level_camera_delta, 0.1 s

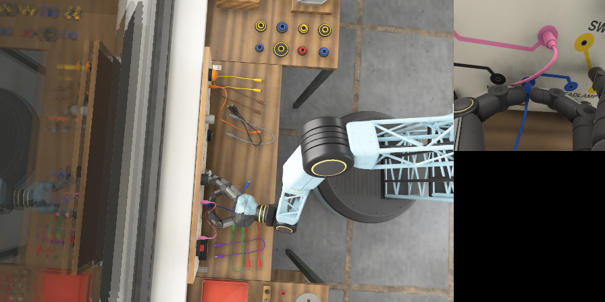R -54 1373 -71, -95 26 16, 13 -13 98, 4, tips 0 -17 159, 30 95 176, 0 10 161, -30 94 176. Base. Camera 1467, 1 100 9, 100 -1 0

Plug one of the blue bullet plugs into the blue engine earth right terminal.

R498500501502496515496t500520487i500499500m500469477r500500500 B500500500
